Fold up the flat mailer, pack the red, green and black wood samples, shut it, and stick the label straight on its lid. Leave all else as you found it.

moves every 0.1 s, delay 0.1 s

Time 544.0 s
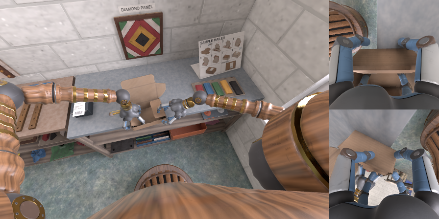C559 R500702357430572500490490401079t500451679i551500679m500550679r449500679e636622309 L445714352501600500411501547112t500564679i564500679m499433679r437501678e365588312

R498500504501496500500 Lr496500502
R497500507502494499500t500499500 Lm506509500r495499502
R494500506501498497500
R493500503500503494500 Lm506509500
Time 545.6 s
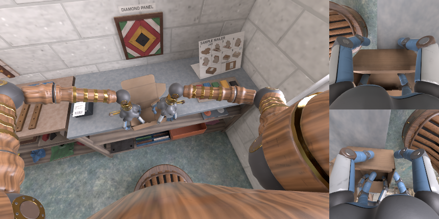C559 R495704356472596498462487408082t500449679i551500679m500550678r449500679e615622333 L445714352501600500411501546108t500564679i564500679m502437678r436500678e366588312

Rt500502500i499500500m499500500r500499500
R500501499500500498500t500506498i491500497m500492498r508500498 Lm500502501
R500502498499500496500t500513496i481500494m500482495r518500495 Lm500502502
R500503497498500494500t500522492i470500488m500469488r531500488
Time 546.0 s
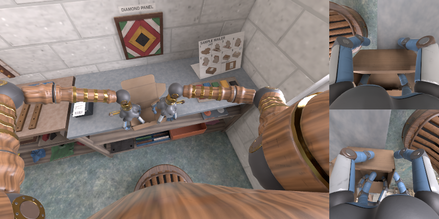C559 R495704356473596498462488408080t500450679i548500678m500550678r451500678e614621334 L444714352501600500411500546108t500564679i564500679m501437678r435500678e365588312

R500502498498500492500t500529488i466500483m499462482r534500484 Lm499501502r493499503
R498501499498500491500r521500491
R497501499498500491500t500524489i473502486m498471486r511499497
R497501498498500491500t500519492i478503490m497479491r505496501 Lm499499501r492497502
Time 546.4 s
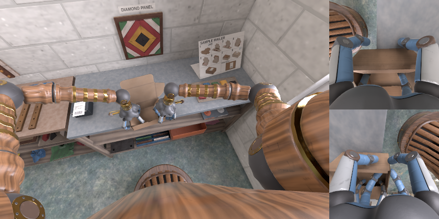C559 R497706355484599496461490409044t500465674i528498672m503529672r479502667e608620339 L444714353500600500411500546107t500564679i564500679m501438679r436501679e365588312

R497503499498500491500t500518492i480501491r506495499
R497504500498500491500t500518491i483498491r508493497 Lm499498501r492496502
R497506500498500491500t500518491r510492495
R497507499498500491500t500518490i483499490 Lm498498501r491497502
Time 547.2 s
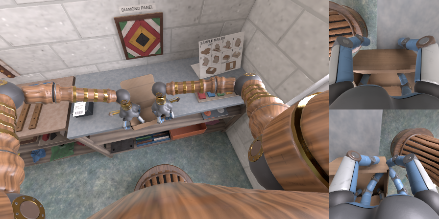C559 R498707355507599492459496409031t500469673i521501670m503520669r479506669e593616349 L444714353500600500411500545108t500564679i564500679m500437679r436500679e366588312

R501511499499500495500i485500491m497487493r513492494
R502511499 Lm500497501
R503512498499500498500
R504513498500500498500 Lm501497501
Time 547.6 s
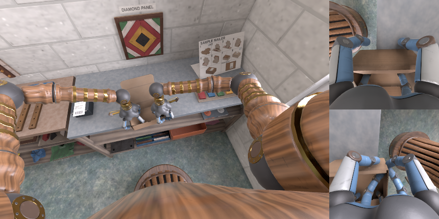C559 R499708354513599491458498409026t500471673i518500668m504517667r482509666e590616351 L444714353500600500411500545109t500564679i564500679m499436679r435499679e366588312

R505514497500501499500
R505514496500502500500i488499494m496490495r511491497 Lm502496501r491499501
R506515496500502501500
Lr491499502
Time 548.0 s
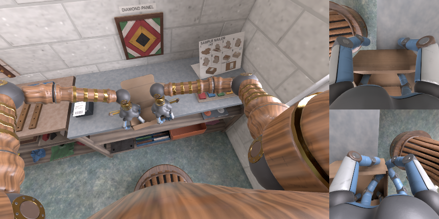C559 R499709354512599493456499410024t500472672i517500667m504515666r482509665e592617350 L444714353500600500411500545109t500564679i564500679m498436679r435499679e366588312

R506514497499500497500
R505514497499499496500 Lm503496501
R505514497499499496500m496492496 Lm503496502r492500502
R505515497500499496500 Lm504496502
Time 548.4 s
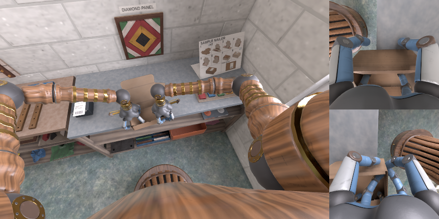C559 R499709354512599493455499411023t500472672i516500667m504514666r482508665e592617349 L444714353500600500411500545109t500564679i564500679m498436678r435499678e366588312

R505515497500499495500
R505515497
R505515497499499496500 Lm505495502
R505516497499499495500 Lr492500503
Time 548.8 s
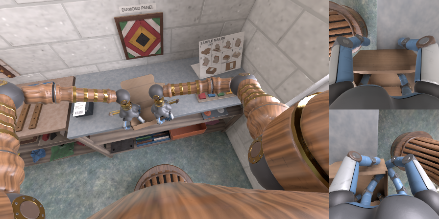C559 R499709354515599494455502411022t500472672i516500667m504514666r482508664e590617350 L444714353500600500411500546109t500564679i564500679m498436679r435500678e366588312

R505516497500498495500
hold
Lm506494501
Lr491500502
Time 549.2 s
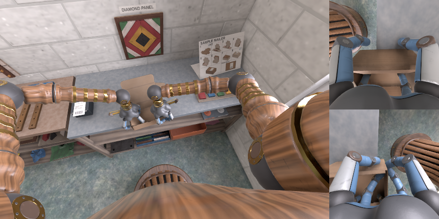C559 R499709354518598496456504410022t500472672i516500667m504514666r482508664e588617351 L444714353501600501411500546109t500564679i564500679m499436679r436500679e366588312

hold
R505514498498499499500m496493496r510494499 Lm506493501
R503506501497499507500t500507497i497500499m496500501r504494504 Lm506493502r490500502
R501499503496498515500t500497503i511500507m496514508r491494510
R501497503498498516500t500490506i522499511m496524512r481494513 Lm506493502
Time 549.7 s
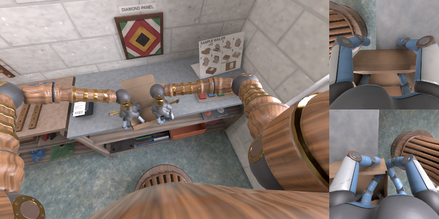C559 R499708354509599493456498410024t500471673i517501668m504516668r482509666e592617350 L444714353501600501411500546109t500564679i564500679m499436679r436500679e366588312

R500496503500499514500t500488506i523499510m496524510r478493512 Lm507493502
R500495501500500512500t500490504i514499505m498517506r481495507 Lm507492502
R500493500499501512500t500497501m500506502r488494504 Lr489499502
R502491500497501515500i501500500m501500500r493494502 Lm507491502
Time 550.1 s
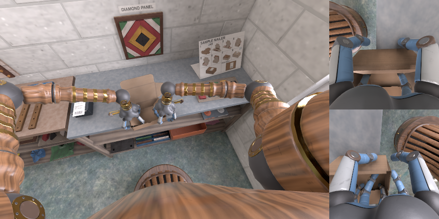C559 R498706354489599492458488410062t500459679i539500679m500541679r458502680e606619341 L444714353501600501411500546109t500564679i564500679m499436679r436500679e366588311

R504490500494500519500t500503500i498500500m500496500r500497500
R506490500492500523500t500506498i493500498m500492497r512500496 Lr488500501
R508491500491501525500t500507497i492500497m500491497r515502495
R509491501490501527500t500509497i492500497m500492497r512501496
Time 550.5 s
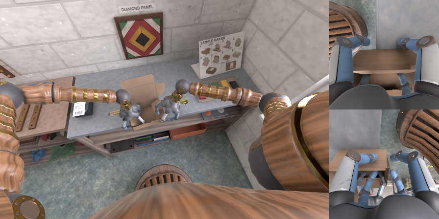C559 R499702354460590484464468412055t500461679i536500678m500536678r460499679e620623327 L444714353500600500411500546109t500564679i564500679m499436679r436500679e365588311

R508492503490501527500r504500499
R505495508492501522500i498500500m500498500r500498501 Lm508490502
R501498512494500516500t500501500r502500500 Lr488499502
R498500515496500513500
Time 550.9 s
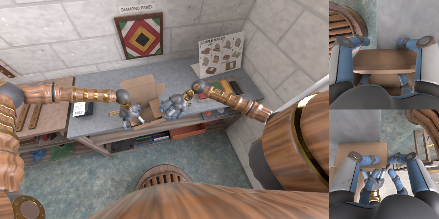C559 R501698357431567474478446418042t500468677i530500676m500530676r466499677e627633308 L444714353500600500411500546110t500564679i564500679m501435679r434501679e365588312

R497502517498500512500t500502500i497500500m500497499r505501498
R497502516498500510500t500502500i497500500m500498500e486513500 Lm504495501
R497502513498500508500t500502499i496500499m500497499r503500499e487510503 Lm503497501r494499501
R497501508498500505500t500503499i495500498m500496499r504500499e490506503 Lm502499501r496499501
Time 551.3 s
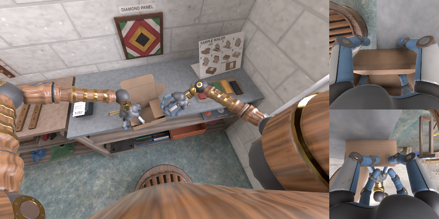C559 R500698364421553471489440421039t500470677i529500677m500528676r471500676e622640306 L444714353501600500411501546116t500564679i564500679m504429679r430501679e365588311

R497501504t500504499i495500498m500495498r505500499e494502504 Lm501501501r497498501
R497501503501500498500i494500498m500495498r505500499 Lm500503501r498498501
R497500501502500496500t500504499i494500498m500495498r505500498 Lm499504501r499498501
R497499500502501497500t500504499i493500498m500495498r505500498 Lm499505501r500498501
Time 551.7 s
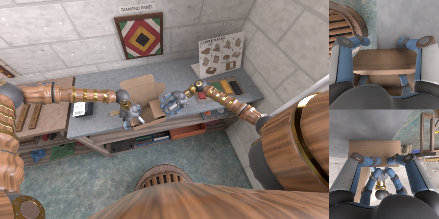C559 R499698366420552470490439421030t500474676i524500675m500523674r476500675e620641307 L444714353501600500411501546116t500564679i564500679m504429679r430501679e365588311

Rt500504499i493501498m500495498r506500498 Lm498506501r501497501
R499500499t500504498i493501497m500495498r506500498 Lm497507501r502497501
Rt500502499i495501498m500497499r503500499 Lm497508501r503496501
Rt500497502i503501502m500504503r496500502 Lm496509501r504496501
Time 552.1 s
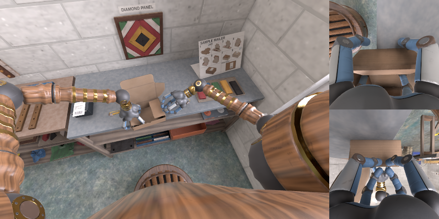C559 R499698366421554472488441420020t500479674i519499673m500519673r481500673e620640308 L444714353501600500411501546116t500564679i564500679m503429679r430502679e365588311

Rt500495503i505501503m500506503r494500503 Lm495510501r505496501
Rt500497502i504501503m500504503r496500503 Lm495511501r506495501
Rt500501501i502501502m500500501r500500501 Lm494512501r507495501
Rt500502499i500501500m500497499r503500499 Lm493513500r508494501
Rt500504499i498501500m500495498r505500498 Lm493514500r509494501
